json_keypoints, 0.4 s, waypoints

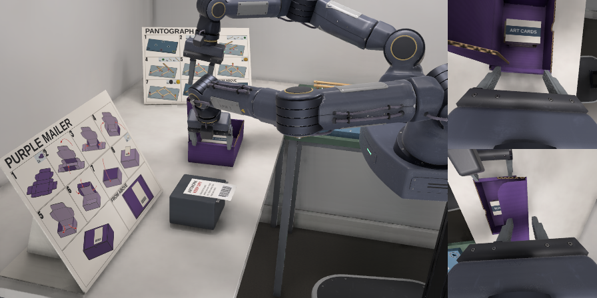R 644 -168 220, 14 -1 -99, 99 -9 14, 40. L 594 -63 75, -5 -51 -86, -99 11 0, 91. Base. Camera 495 1274 677, 4 -91 -42, -100 -7 4
{"right": {"points": [627.8, -166.6, 338.6, 614.9, -165.6, 215.6, 674.1, -171.2, 224.0]}, "left": {"points": [600.0, -1.7, 177.8, 538.3, -56.5, 74.5, 649.0, -69.0, 75.0]}, "base": [0.0, 0.0, 0.000]}

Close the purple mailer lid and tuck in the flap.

{"right": {"points": [601.0, -164.0, 306.8, 588.3, -162.9, 183.8, 647.4, -168.5, 192.2]}, "left": {"points": [599.8, -4.3, 167.1, 538.0, -57.5, 63.0, 648.7, -70.0, 63.3]}, "base": [-0.1, -0.1, 0.000]}
